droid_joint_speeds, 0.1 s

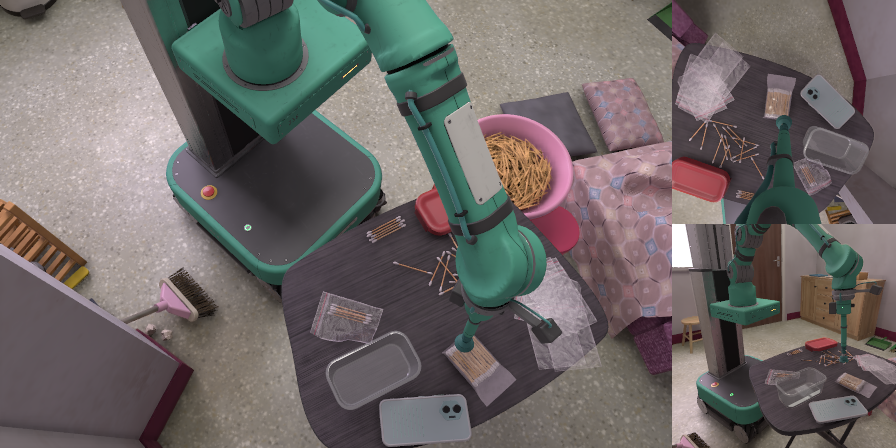R joints 14 34 21 73 -14 51 144, 705 -161 695, 13 -4 -99, 15 -99 6, 40. Torso joints 406. Camera 668 -443 1584, -28 30 -91, 73 68 0

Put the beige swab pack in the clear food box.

[-0.05, 0.29, -0.03, -0.25, -0.01, -0.01, 0.06, 0.00, 0.001]
